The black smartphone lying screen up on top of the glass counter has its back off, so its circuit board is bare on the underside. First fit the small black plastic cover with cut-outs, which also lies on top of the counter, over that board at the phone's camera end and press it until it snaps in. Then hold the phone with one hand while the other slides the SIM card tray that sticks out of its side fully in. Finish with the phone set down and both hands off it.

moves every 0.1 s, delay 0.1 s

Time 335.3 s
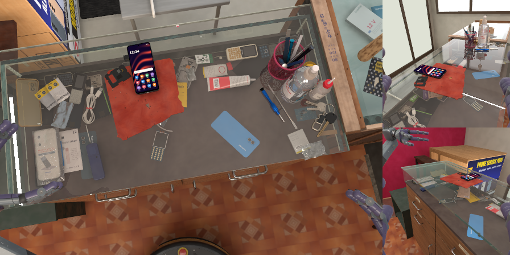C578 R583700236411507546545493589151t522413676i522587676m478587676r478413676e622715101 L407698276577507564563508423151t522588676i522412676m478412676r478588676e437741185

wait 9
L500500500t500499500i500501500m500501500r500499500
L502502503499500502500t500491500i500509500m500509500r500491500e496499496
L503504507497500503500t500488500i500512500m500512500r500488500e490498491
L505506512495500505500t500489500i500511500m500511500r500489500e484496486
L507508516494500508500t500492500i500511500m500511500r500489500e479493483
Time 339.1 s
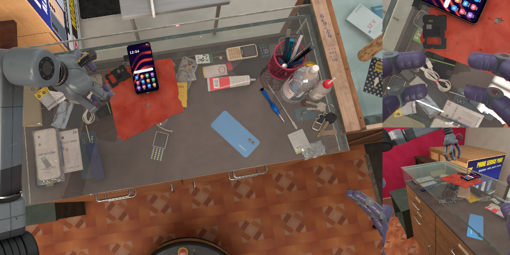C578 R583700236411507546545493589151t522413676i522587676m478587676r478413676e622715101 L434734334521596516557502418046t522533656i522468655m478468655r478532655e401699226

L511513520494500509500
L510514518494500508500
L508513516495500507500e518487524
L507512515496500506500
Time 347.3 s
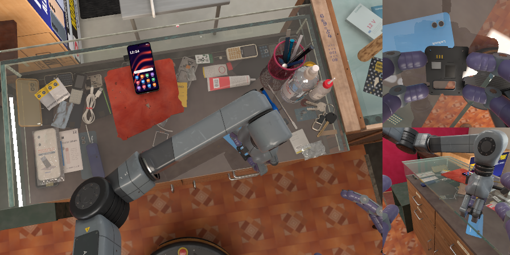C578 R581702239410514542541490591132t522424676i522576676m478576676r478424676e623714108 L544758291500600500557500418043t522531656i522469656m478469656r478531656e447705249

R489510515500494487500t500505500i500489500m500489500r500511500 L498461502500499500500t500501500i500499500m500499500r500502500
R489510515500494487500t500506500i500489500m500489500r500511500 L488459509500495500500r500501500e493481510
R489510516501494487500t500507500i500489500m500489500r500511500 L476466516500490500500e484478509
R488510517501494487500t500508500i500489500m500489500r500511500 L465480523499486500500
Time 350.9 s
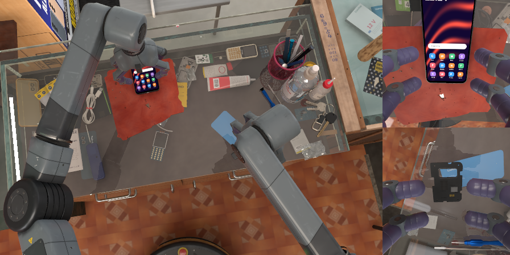C578 R544746291500600500444500583045t522468656i522532656m478532656r478468656e584682190 L463744346500600500598500521068t522543672i522456672m478457672r478543672e420686249

R499515499 L502516500500499500500
R498521500e497504500 L501520500
R498522500500499500500 L500518500
R499519499 L500515500
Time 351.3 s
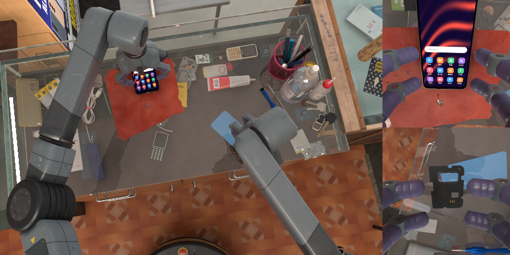C578 R544753291500600500444500583045t522468656i522532656m478532656r478468656e583684190 L463751346500600499597500522068t522543672i522456672m478457672r478543672e421688249

R499514499 L500510500
R500510499
R501508500
hold
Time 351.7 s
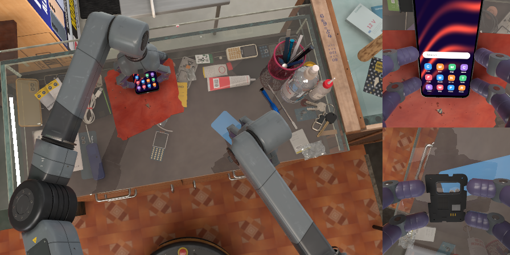C578 R543759290500600500443500582045t522468656i522532656m478532656r478468656e581686189 L463753346500600500597500522068t522544672i522456672m478457672r478544672e421689249

Li500501500r500499500
hold
Lt500499499
Lt500495499i500506499m500506499r500493499
Rm500501501r500499501 L500504499t500494499i500509499m500508499r500491499
L501505499m500508499
hold
L500506500i500507499r500493499
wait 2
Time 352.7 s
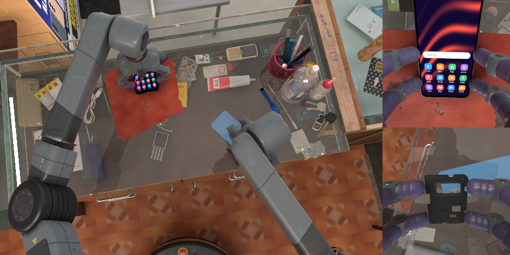C578 R543759290500600500443500582045t522468656i522532656m478532656r478468656e581686189 L463753346500600500597500522065t522542672i522458671m478458671r478542671e421689249

Rt500499500i500501501 L501504500
L501502500
Rm500502501 L500501500
Rr500498501 L500501499t500496499i500506499m500507499r500494499
Ri500502501 Lt500497499i500506499m500506499r500494499
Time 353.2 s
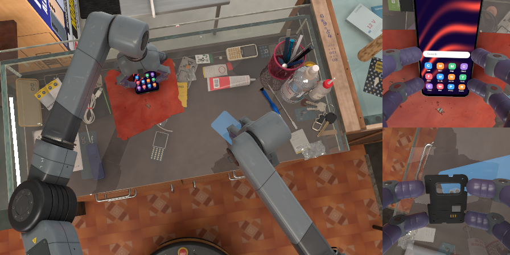C578 R543759291500600500443500582045t522467656i522532656m478532656r478468656e582686189 L463753346500600500597500522059t522539671i522461671m478461671r478539671e421689249

Rt500501500 Lt500497499i500507498m500507498r500492498
Lt500497499i500508498m500508498r500491498
Lt500497500i500509498m500509498r500490498
Rt500504500i500497500m500497500r500503500 Lt500496499i500510497m500510497r500488497
Rt500505500i500495500m500495500r500505500 Lt500495499i500511497m500512497r500487497
